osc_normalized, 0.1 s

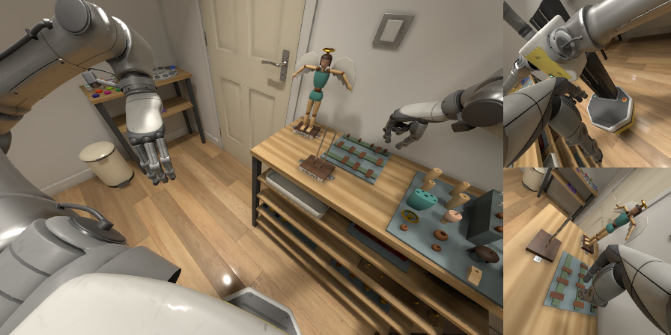R 690 -198 182, 16 -13 -98, 59 81 -1, 6, tips 16 34 134, 17 66 135, 7 47 80, -11 43 71. L 306 362 218, 0 0 -100, 71 71 0, 104, tips 9 10 133, 25 -112 135, 6 -113 135, -11 -113 131. Base. Head 24 46. Camera 128 35 501, 63 28 -72, 41 -91 0

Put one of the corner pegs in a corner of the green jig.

[0.089, -0.032, -0.133, -0.013, -0.021, -0.065, 0.87, 0.000, 0.000, 0.000, 0.000, 0.000, 0.000, 0.000, 0.000, 0.000, 0.000, 0.000, 0.000, -0.001, -0.002, 0.001, 0.000, 0.000, 0.000, -1.00, 0.000, 0.000, 0.000, 0.000, 0.000, 0.000, 0.000, 0.000, 0.000, 0.000, 0.000, 0.000, 0.000, 0.000, 0.000, 0.000, 0.000]
